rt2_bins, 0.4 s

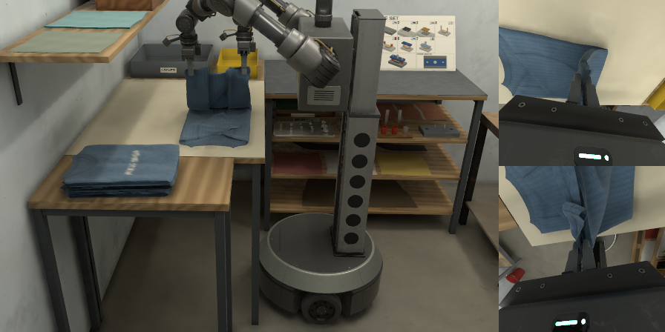R 343 -46 214, -1 16 -99, 3 -99 -16, 5. L 551 -31 214, 1 -19 -98, 3 -98 19, 6. Base. Camera 209 1938 803, 5 -89 -45, -100 -6 0

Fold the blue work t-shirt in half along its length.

0 127 164 104 132 128 128 255 126 164 104 139 129 128 255 128 128 128
